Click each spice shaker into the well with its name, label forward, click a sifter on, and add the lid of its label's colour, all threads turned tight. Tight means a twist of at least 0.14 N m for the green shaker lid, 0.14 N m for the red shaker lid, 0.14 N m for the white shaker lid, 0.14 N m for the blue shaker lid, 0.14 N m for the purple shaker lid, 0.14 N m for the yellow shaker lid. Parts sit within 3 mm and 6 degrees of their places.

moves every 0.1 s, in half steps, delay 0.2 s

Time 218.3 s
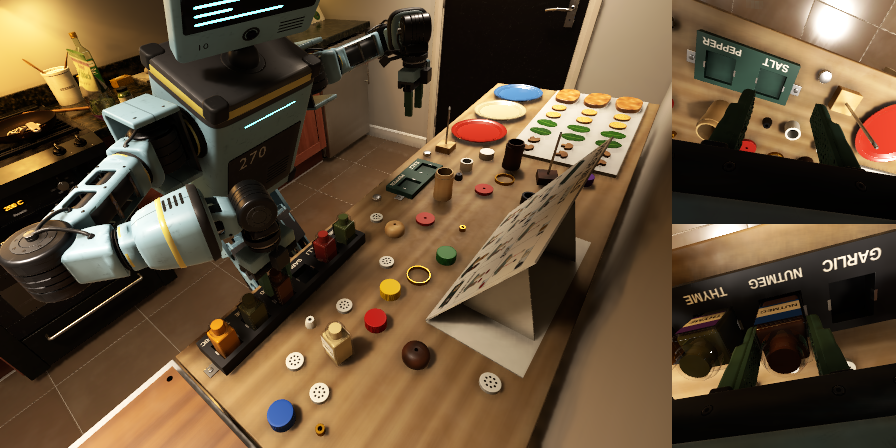C540 R457646375499600503565499576044e385588346 L549614507500600501556499583054e538580580

R500508500
R500508500
R498508501
R498512501
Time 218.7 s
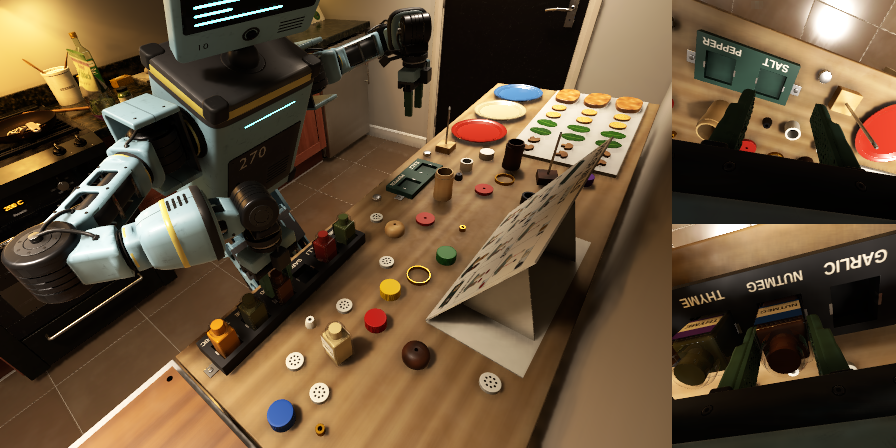C540 R457648375499600500565501576044e386588345 L549614507500600501556499583054e538580580

R498516501
R500520500
R498522501
R500526500
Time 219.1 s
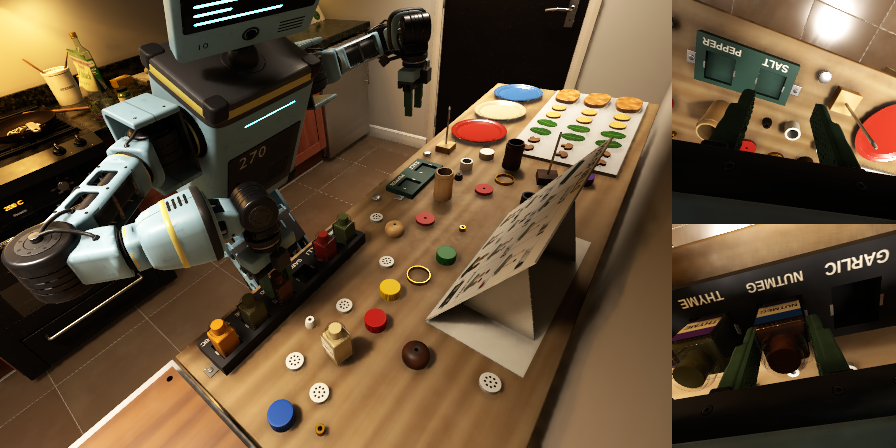C540 R457648375499600499565501576044e386589346 L549614507500600501556499583054e538580580

R500530500
R502500499500500500500
hold
hold
hold
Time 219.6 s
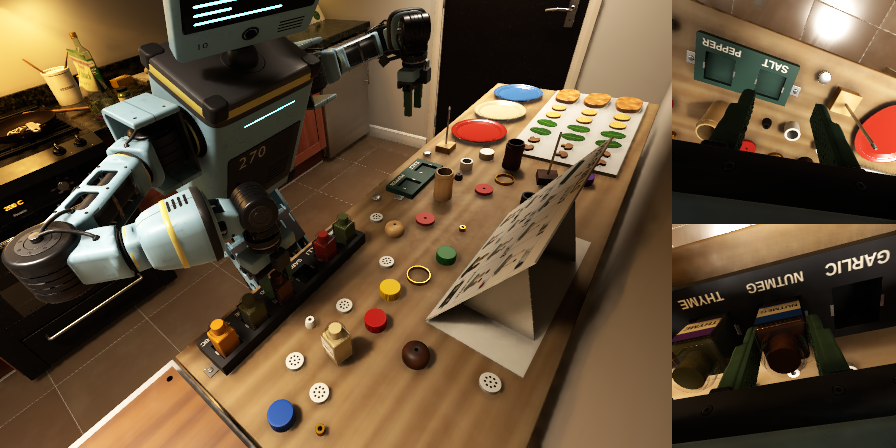C540 R457648375499600499565501576044e386589346 L549614507500600501556499583054e538580580

hold
hold
R500500500
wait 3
R502500499500500500511
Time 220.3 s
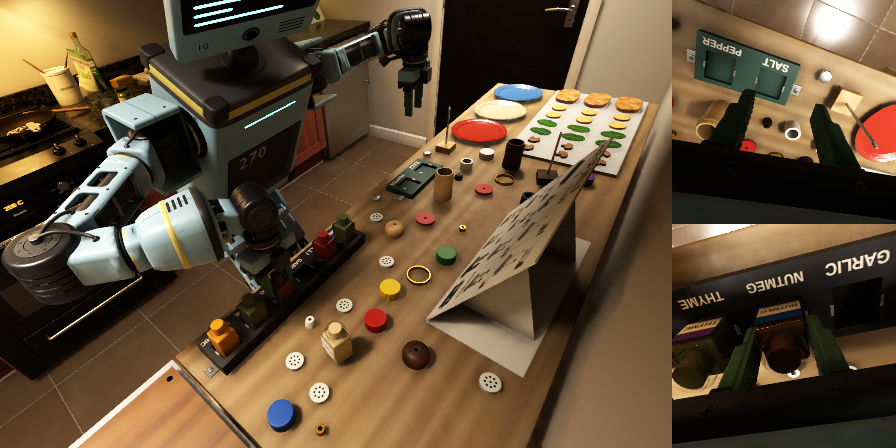C540 R457648375499600499565501576044e386589346 L549614507500600501556499583054e538580580

hold
R500500500
hold
hold
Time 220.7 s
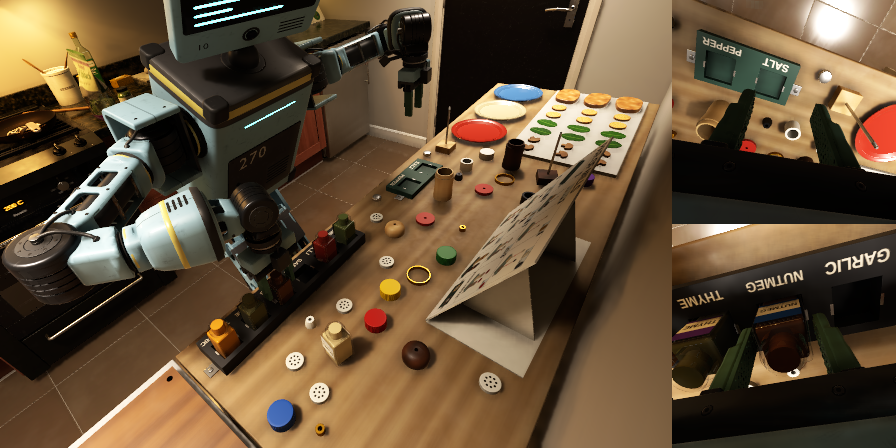C540 R457648375499600499565501576055e386589346 L549614507500600501556499583054e538580580

R500484500
R500462500501500502500
R504436495501506502500
R509416488500516500503
R524422471500542500500
